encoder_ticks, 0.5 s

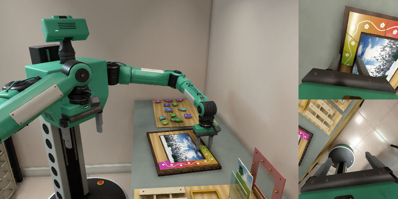R joints 85 49 -58 123 -77 115 -104, 448 -225 293, 0 -1 -100, 0 -100 1, 110. L joints 78 49 -88 88 82 -83 -6, 640 322 38, 0 0 -100, -70 -71 0, 51. Torso joints 558. Base. Camera 981 -581 638, -57 75 -35, 80 60 -1
3011,2611,1385,3453,1169,3359,862,110,2930,2607,1050,3050,2983,1109,1985,51,558,0,0,2048

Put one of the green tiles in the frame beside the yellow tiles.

3012,2611,1385,3453,1169,3359,863,110,2941,2715,1072,3192,2994,1076,2010,51,558,0,0,2048
